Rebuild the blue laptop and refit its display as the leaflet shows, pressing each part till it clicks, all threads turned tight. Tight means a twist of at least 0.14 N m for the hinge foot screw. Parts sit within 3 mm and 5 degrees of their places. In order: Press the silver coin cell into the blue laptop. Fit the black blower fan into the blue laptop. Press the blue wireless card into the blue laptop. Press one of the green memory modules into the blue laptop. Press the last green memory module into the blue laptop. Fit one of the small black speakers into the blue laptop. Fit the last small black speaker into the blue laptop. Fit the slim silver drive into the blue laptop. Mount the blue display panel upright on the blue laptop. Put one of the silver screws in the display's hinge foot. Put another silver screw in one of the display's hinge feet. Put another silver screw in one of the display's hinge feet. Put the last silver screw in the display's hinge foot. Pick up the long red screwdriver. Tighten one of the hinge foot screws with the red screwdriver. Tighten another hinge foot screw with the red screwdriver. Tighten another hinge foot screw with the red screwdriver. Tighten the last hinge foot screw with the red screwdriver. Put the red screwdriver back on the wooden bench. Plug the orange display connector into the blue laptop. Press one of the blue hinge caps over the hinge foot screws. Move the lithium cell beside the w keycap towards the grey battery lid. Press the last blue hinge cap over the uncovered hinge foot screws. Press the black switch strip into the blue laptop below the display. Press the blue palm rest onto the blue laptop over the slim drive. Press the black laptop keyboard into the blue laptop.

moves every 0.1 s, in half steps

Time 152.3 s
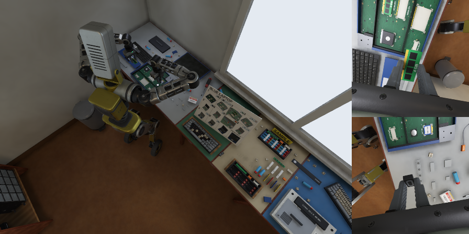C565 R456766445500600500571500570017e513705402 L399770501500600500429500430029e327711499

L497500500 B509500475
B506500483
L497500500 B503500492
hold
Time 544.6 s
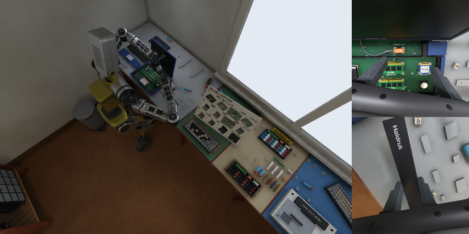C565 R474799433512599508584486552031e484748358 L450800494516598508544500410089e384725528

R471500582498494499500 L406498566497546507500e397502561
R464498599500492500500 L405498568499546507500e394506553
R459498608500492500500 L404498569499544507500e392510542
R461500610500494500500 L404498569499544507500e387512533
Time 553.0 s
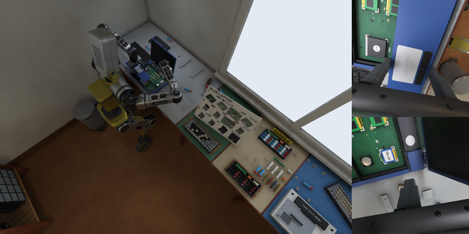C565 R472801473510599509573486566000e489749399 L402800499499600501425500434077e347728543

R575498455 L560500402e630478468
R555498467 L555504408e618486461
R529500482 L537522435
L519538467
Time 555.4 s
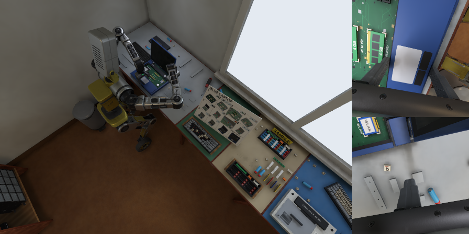C565 R484800465510599509573487567000e490749389 L414811480499600500426499433082e375731535

L500496503
L500490503
L500490500
hold
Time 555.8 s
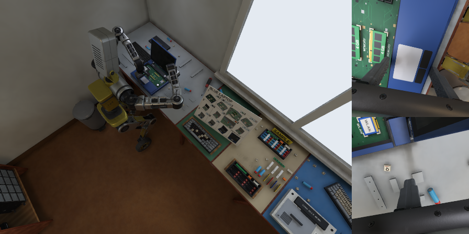C565 R484800465510599509573487567000e490749389 L414809480500600500426500433082e375730535

hold
L498500499500500500468
hold
L500500500
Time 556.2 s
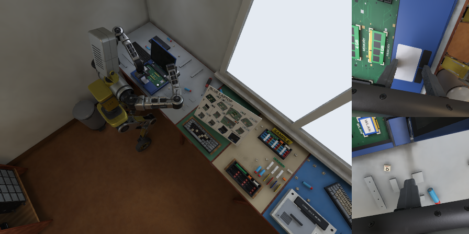C565 R485800465510599509573487567000e490749389 L414809480500600500426500433050e375730535

hold
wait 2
L500502500
L500506500
L500510500
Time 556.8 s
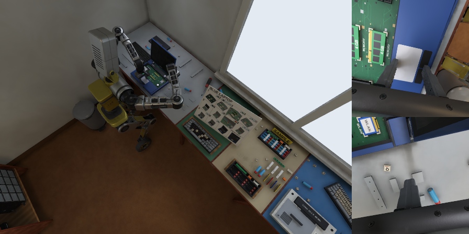C565 R484800465510599509573487567000e490749389 L414810480500600500426500433050e375730535

L500510500
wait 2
L502510497
L504510495
L505510494
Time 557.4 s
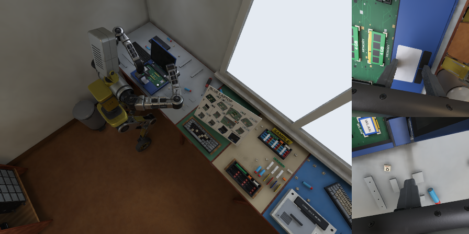C565 R484800465510599509573486567000e490749389 L414810480500600500426500433050e376731535

hold
L501504496
L498504496
L495504496
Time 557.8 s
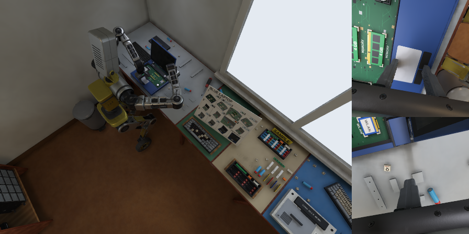C565 R485800465510599509573487567000e490749389 L414810479500600500426500433049e376731535

L493504499
L493504502
L492504504
L494504508
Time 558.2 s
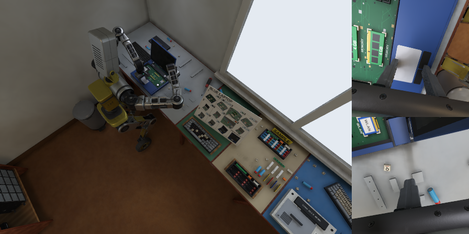C565 R485800465510599509573487566000e490749389 L414810480500600500426500433050e375731536

L497504507
L501504508
L504504508
L506504505
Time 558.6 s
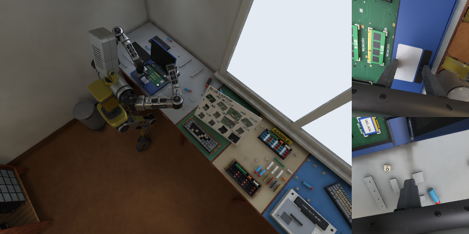C565 R484800465510599509573486567000e490749389 L414810480500600500426500433049e374731536

L507504501
L506504499
L502504497e507494495
L501504496
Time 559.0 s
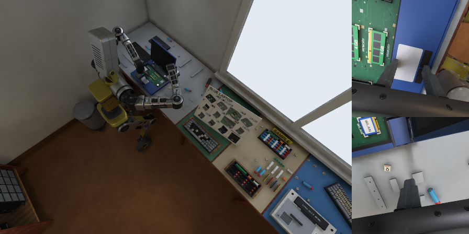C565 R484800466510599509573486567000e490749389 L414810480500600500426500433050e375730535

L498504496
hold
L501504498
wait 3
L500510500
L500516500
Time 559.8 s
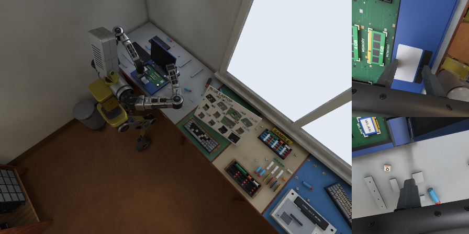C565 R484800465510599509573486567000e490749389 L414810480500600500426500433050e375730535

L500520500
L500526500
L501532498
L501536498
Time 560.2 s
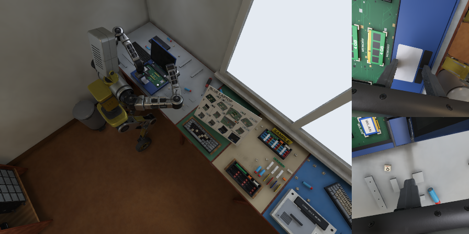C565 R484800465510599509573486567000e490749389 L414811480500600500426500433050e375730535

L501538498
L501536498
L501530498
L501520498
L501512498
L501506498
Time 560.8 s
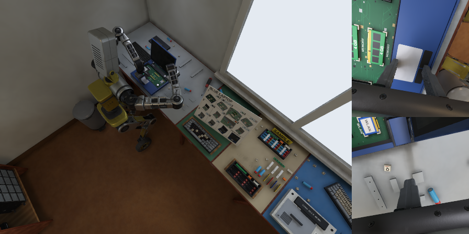C565 R484800465510599509573486567000e490749389 L414811480500600500426500433050e375731535

L501504498
hold
hold
L501488498
L502472501500500500540
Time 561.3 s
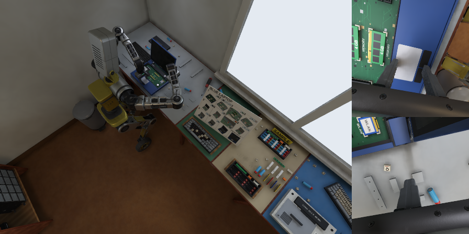C565 R485800465510599509573487566000e490749389 L414809480500600500426500433050e375730535

L496456517500500500540
L490450541500500500540
L483462573500500500527
L477480599e398498531
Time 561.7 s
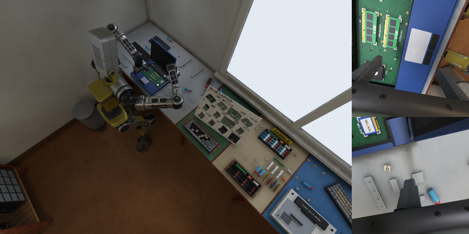C565 R485800465510599509573486567000e490749389 L412801489500600500426500433110e364726539

L474490612e395506526
L474490615e402510517
L476490614
L474490612
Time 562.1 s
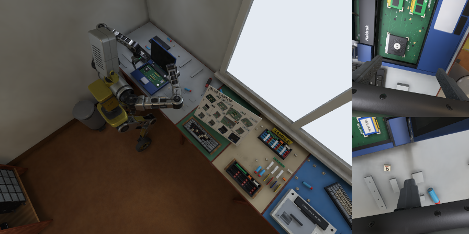C565 R484800465510599509573487567000e490749389 L406798516500600500426500433110e343729543

L474490612
L474490612502502501500
L474490612
L474490612e465506495
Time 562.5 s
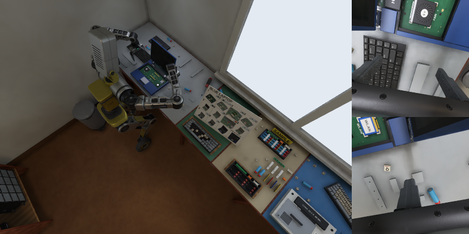C565 R485800465510599509573487567000e490749389 L401796537500600500426499433110e330733543

L476490614e475502496
L477488612e484504498
L478488605e493504499
L479490596e500502500
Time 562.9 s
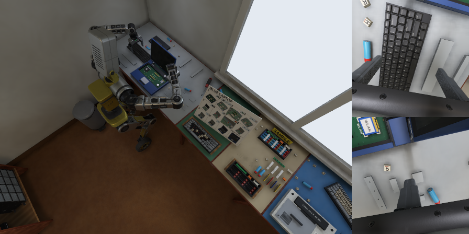C565 R485800465510599509573486566000e490749389 L395793563500600500426499433110e326733542

L484494574e509500502
L490496551
L496498525
L499500507
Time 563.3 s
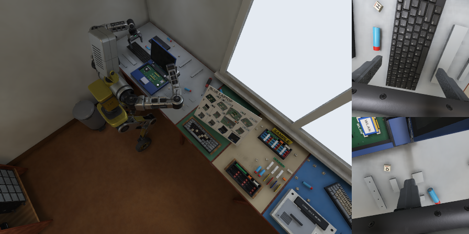C565 R484800465510599509573487567000e490749389 L393792572499600500425500433110e327733542

L502500501
hold
L500504500
L503528500
L503554500
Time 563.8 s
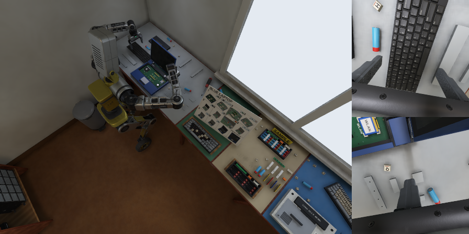C565 R484800465510599509573486567000e490749389 L393796572499600500425500433110e328734543

L504568501
L504566498500500497500
L503550500498500499500
L502534501499500502500
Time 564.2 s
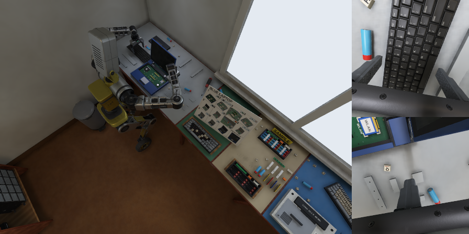C565 R484800465510599509573487567000e490749389 L394809573500600500426500433110e329739543

L504524501498500503500
L503518500496500505500e519496502
L500512500496500505500e514496501
L498506499
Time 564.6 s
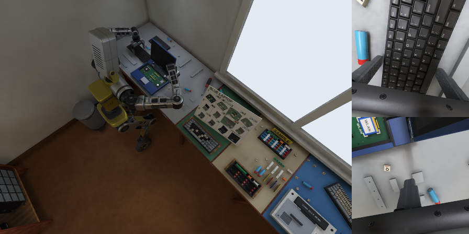C565 R485800465510599509573487567000e490749389 L394812573497600497426496433110e332739544

L497506498500500500500
L497506498502500497500
L498506499504500495500
L498506499505500494500
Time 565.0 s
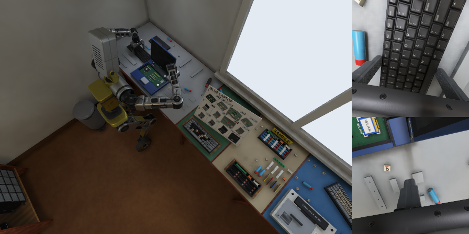C565 R484800465510599509573487567000e490749389 L394813572499600499425498433110e331739544

hold
hold
hold
L500502500500500500460
